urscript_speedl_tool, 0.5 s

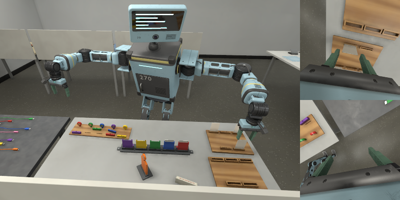R -649 618 1018, 0 100 0, -95 0 33, 110. L 558 695 661, 0 100 0, -100 0 8, 62. Base. Camera 816, 0 55 83, 100 -1 0

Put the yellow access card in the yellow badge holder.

speedl(in_tool([0.000, 0.000, 0.000, 0.00, 0.00, 0.00]), a=5) # right
rq_move(0) # right
speedl(in_tool([-0.008, -0.002, 0.045, 0.01, 0.08, 0.00]), a=5) # left
rq_move(111) # left
set_base([0.000, 0.000, 0.000])
